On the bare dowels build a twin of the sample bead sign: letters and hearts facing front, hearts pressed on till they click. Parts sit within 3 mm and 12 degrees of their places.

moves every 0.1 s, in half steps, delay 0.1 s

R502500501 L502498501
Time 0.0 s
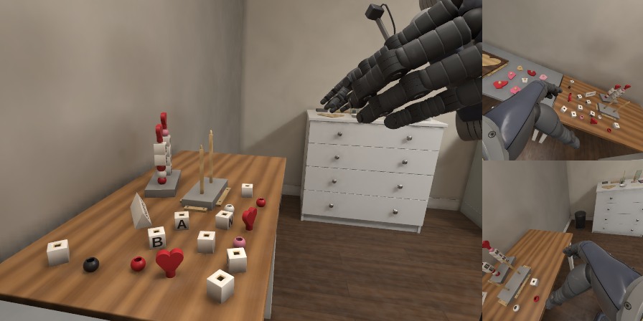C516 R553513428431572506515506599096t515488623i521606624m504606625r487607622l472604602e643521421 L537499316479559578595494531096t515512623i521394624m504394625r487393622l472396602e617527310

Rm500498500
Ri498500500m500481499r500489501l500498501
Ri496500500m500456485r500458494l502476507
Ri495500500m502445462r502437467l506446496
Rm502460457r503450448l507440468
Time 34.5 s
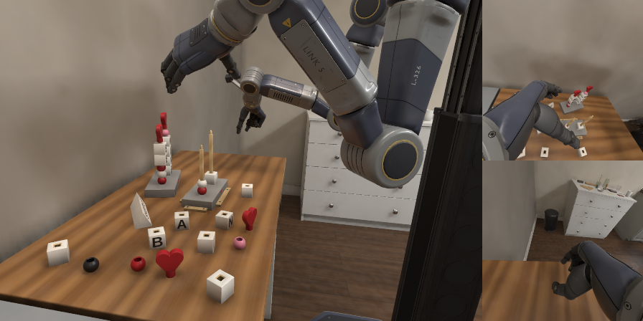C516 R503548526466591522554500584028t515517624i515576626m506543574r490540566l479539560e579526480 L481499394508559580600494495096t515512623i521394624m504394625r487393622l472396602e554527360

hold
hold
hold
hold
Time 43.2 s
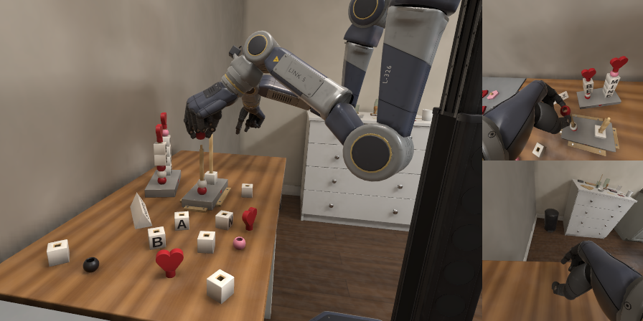C516 R503549527466591522554500584028t515517624i515576626m506543574r490540566l479539560e579526481 L476533424487592538594500533010t515470624i515435625m507455563r490457556l478458551e556527365

Lt500497499m500501503r500501502l501501502
Lt501496499m500501504r500501503l501501503
hold
hold
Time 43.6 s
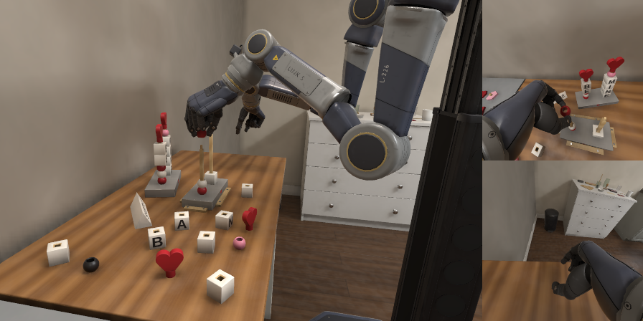C516 R503549527466591522554500584028t515517624i515576626m506543574r490540566l479539560e579526481 L476532425487592538595500532010t515471624i516435625m507456566r490458558l479459553e555527366

hold
L503504499503500499500
L503508499504500500500
L502514496507500499500
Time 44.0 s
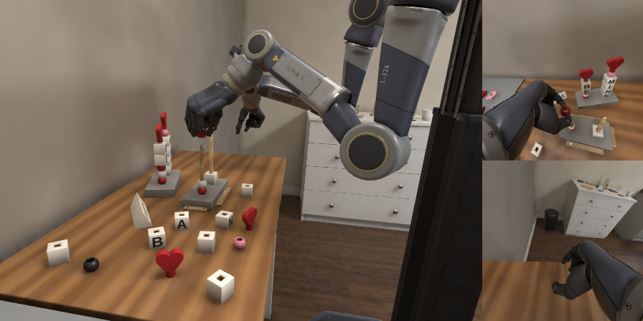C516 R503549527466591522554500584028t515517624i515576626m506543574r490540566l479539560e579526481 L476533425487591539595500532010t516471624i516435625m507456567r490458560l479459554e555527365

L502520496507500499500
L502524496507500499500
L501526498
L501528498
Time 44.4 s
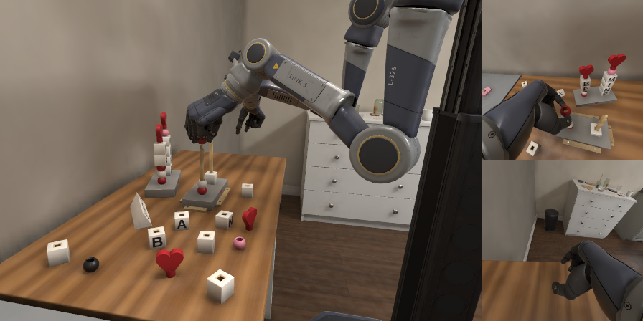C516 R503549527466591522554500584028t515517624i515576626m506543574r490540566l479539560e579526481 L476537424488590543595497532010t516471624i516435625m507456567r490458560l479459554e559528364

L503536499
L503548499
L503560499
L501564498
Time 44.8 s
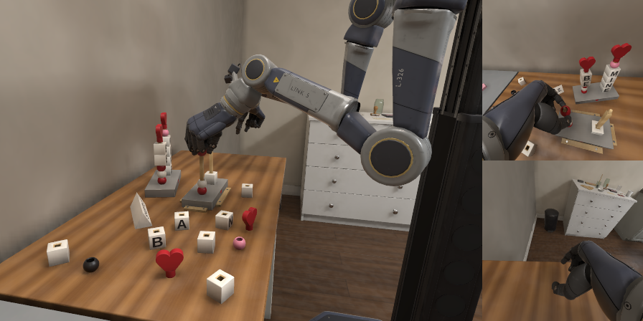C516 R503549527466591522554500584028t515517624i515576626m506543574r490540566l479539560e579526481 L476545424489589543595496532010t516471624i516435625m507456567r490458560l479459554e564528363

L501562498
L503546499
L503528499t500497499i500503499m500500501r500501501
L501512498t500499500i500501500r500500501
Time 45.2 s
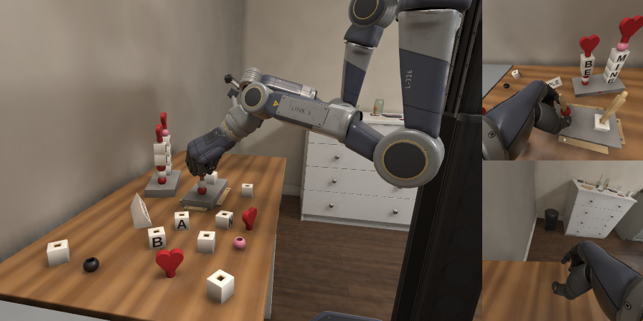C516 R503549527466591522554500584028t515517624i515576626m506543574r490540566l479539560e579526481 L476558425489589543595496532010t516471624i516435625m507456567r490458560l479459554e568528362

Lt500501500i500499500m500500499r500500499
L503500499t500502500i500498500m500500499r500499499
Lt500504500i500497500
Lt500505500i500496500
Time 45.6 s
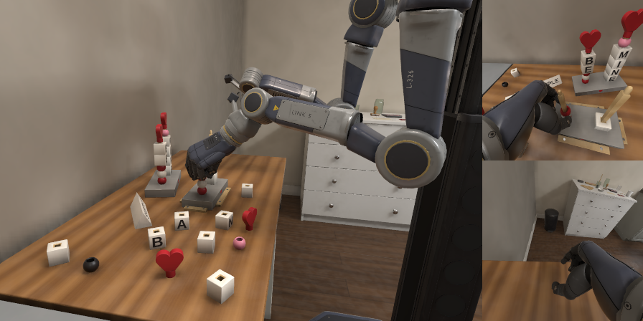C516 R503549527466591522554500584028t515517624i515576626m506543574r490540566l479539560e579526481 L476560424488589543595497532012t515472624i515433625m507456567r490458559l479459554e568528362

Lt500506500i500495500m500500502r500500502l500500502
L501498498m500500506r500500503l500502503
Lr500500502
Lm500500505r500500502l500501503
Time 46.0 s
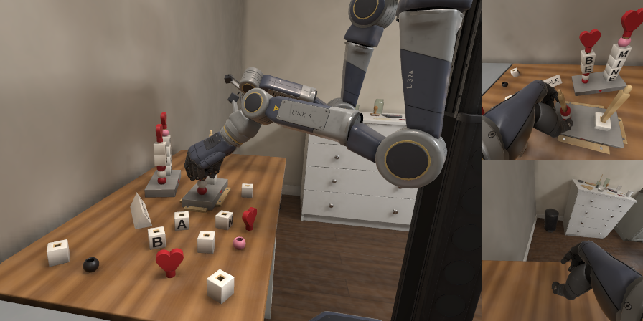C516 R503549527466591522554500584028t515517624i515576626m506543574r490540566l479539560e579526481 L476560425488589543595497532021t515478624i515428625m507456569r490458561l479460556e568528362

Lr500500502
hold
Lr500501501l501500501
Lr500501501
hold
L503498497r500501501
L505490489
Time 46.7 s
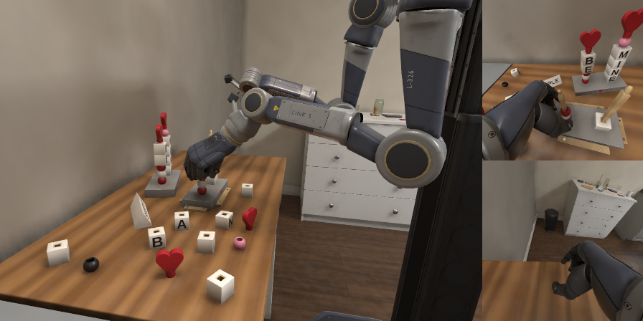C516 R503549527466591522554500584028t515517624i515576626m506543574r490540566l479539560e579526481 L476560424488589543595497532022t515479624i515427625m507457574r490459565l479461559e568528362

L510480476r500501501
L516472461500494500500
L519470449500488500500t500504500i500496500
L516480444498480499500
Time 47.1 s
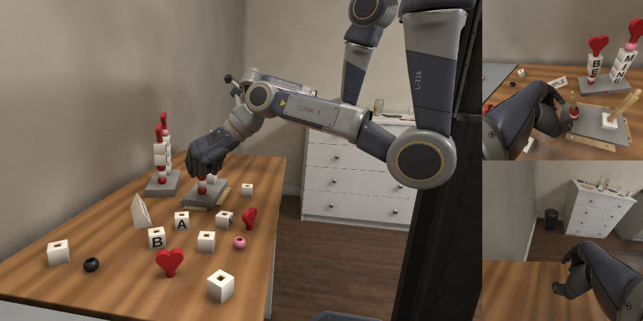C516 R503549527466591522554500584028t515517624i515576626m506543574r490540566l479539560e579526481 L478555418487589543594497535022t515479624i515427625m507457574r490460566l479461559e572528361

L513494447497472501500
L511504453497468501500
L510508454498464499500
L511510453498464499500
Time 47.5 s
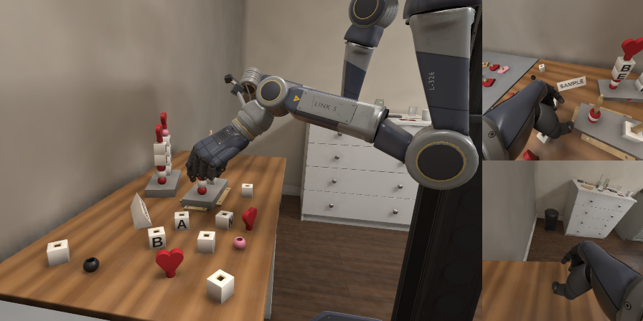C516 R503549527466591522554500584028t515517624i515576626m506543574r490540566l479539560e579526481 L480555407478590538584498554028t515483624i515424625m507456574r490460566l479461559e579527360

L511510453498464499500
L511510453496464498500
L510510454496464498500
L510510454498464499500
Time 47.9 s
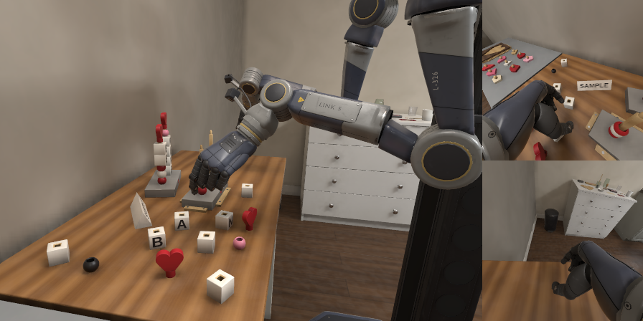C516 R503549527466591522554500584028t515517624i515576626m506543574r490540566l479539560e579526481 L482557396469591529566498575028t515483624i515424625m507456574r490460566l479461559e581527360

L510510454498464499500
L510510454496464498500
L510510454496464498500
L508510454499464497500
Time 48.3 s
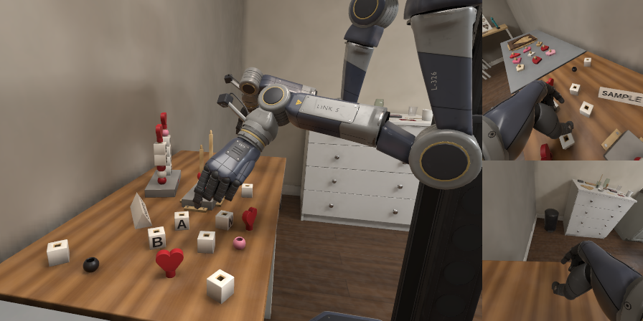C516 R503549527466591522554500584028t515517624i515576626m506543574r490540566l479539560e579526481 L483559386463591518543499590028t515483624i515424625m507456574r490460566l479461559e580527360

L508510454499464497500
L509508456499466497500
L508508460498470499500
L506506470498478499500
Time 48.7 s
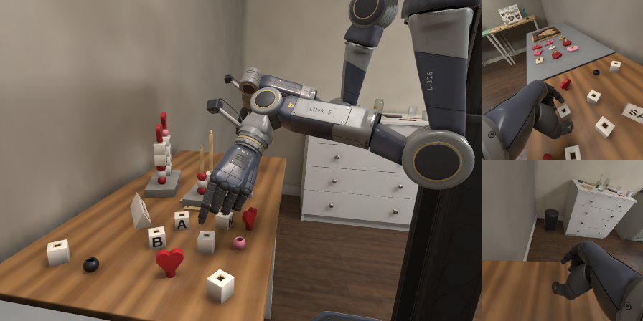C516 R503549527466591522554500584028t515517624i515576626m506543574r490540566l479539560e579526481 L485561375461592507517499598028t515483624i515424625m507456574r490460566l479461559e577527361

L504502480499486497500
L504502491501492498500
L502500496
hold
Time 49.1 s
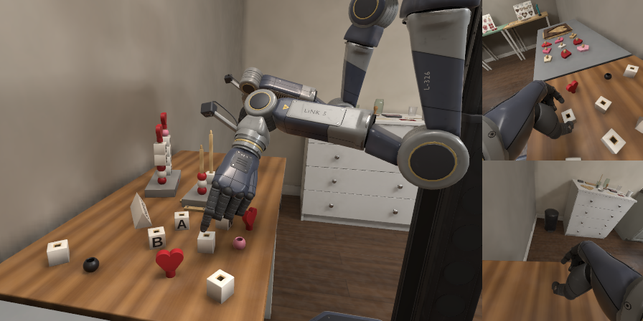C516 R503549527466591522554500584028t515517624i515576626m506543574r490540566l479539560e579526481 L485562372462592503508500600028t515483624i515424625m507456574r490460566l479461559e576528361

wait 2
L503506499
L503512499
L500524500499498502500
L500532500
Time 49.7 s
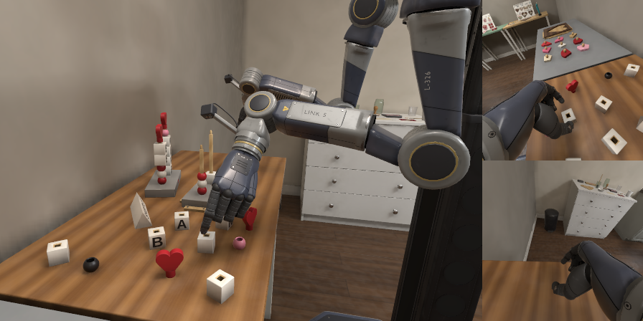C516 R503549527466591522554500584028t515517624i515576626m506543574r490540566l479539560e579526481 L485564372462592503508500600028t515483624i515424625m507456574r490460566l479461559e576528361

L500536500500498500500
L501534498
L501526498
L501516498
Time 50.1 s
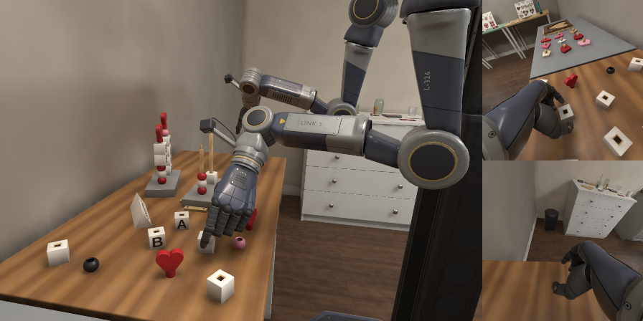C516 R503549527466591522554500584028t515517624i515576626m506543574r490540566l479539560e579526481 L485571372461592502506500600028t515483624i515424625m507456574r490460566l479461559e576528361

hold
hold
L502500501t500495500i500504500
Lt500494500
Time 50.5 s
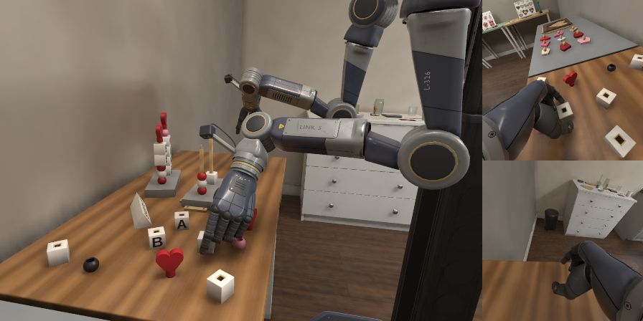C516 R503549527466591522554500584028t515517624i515576626m506543574r490540566l479539560e579526481 L484573371461592502506500600027t515483624i515424625m507456574r490460566l479461559e576528361

Li500504500
Lt500496500i500504500
Lt500496500i500504500
Li500504500
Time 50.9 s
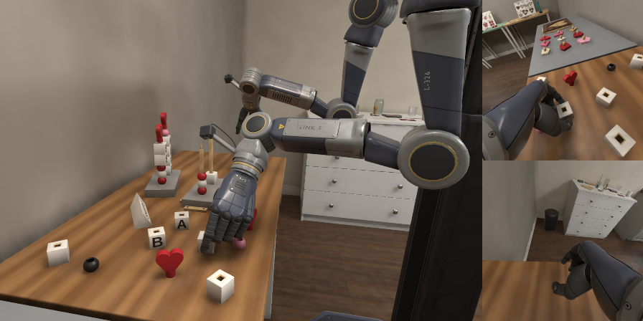C516 R503549527466591522554500584028t515517624i515576626m506543574r490540566l479539560e579526481 L485574372461592503506500600018t515476624i516429625m507457574r490460566l479461559e576528361

Lt500496500i500504500
Lt500496500i500505500
Lt500497499i500503499
Lt501492498i501508498m500500498r500500498l500499498
Lt501487496i502513496m500500497r500500497l500500497
Lm500500497
L501496498t501486496i502514496m500500497r500500497l501500497
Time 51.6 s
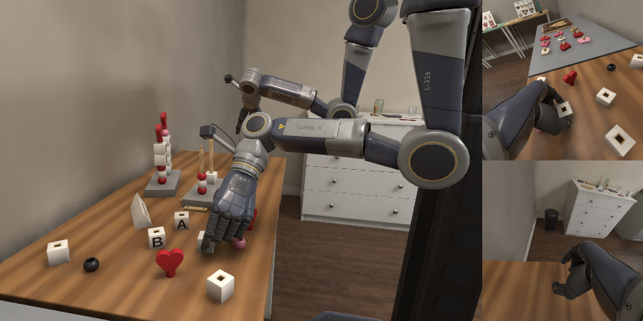C516 R503549527466591522554500584028t515517624i515576626m506543574r490540566l479539560e579526481 L485574372461592503506500600014t515473624i516432625m507456573r490460565l479461558e576528361

L501484498m500500497r500500497
L502470501500502500500t501487497m500500497l501499498
L501458503500508500500m500500497r500500497l500500498
L501452507500516500500
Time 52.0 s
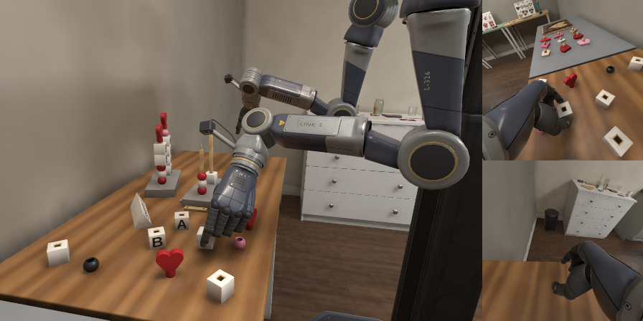C516 R503549527466591522554500584028t515517624i515576626m506543574r490540566l479539560e579526481 L484570372461592503507500600013t515473624i516433625m507456568r491460561l479461555e576528361

L499462513500526500500m500500497r499499497l500500498
L497474518500534500500
L497478518499536502500
L497480518499538502500m500499498r500499499l500499499
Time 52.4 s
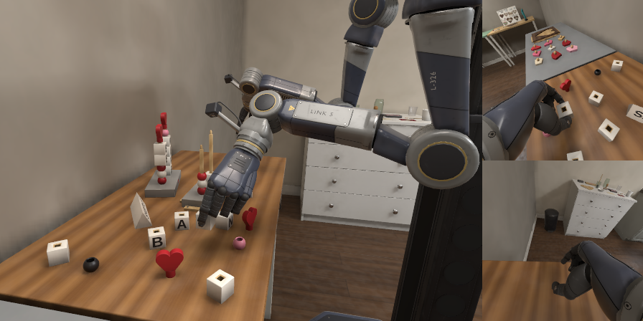C516 R503549527466591522554500584028t515517624i515576626m506543574r490540566l479539560e579526481 L484562375463592510525500597013t515473624i516433625m507456565r490459558l479460552e579527361

L497482518500538500500e528494505
L497480518500538500500
L497480518500536500500i501513497r500499499l500499499
L497480518500536500500
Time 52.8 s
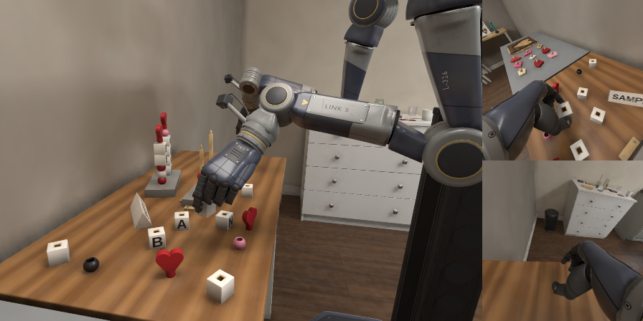C516 R503549527466591522554500584028t515517624i515576626m506543574r490540566l479539560e579526481 L483558379467592520552500586014t515473624i516433625m507455563r490459557l478459551e586526361

L497482518502538501500
L496482520502538501500
L497480518499538502500
L497480518499538502500
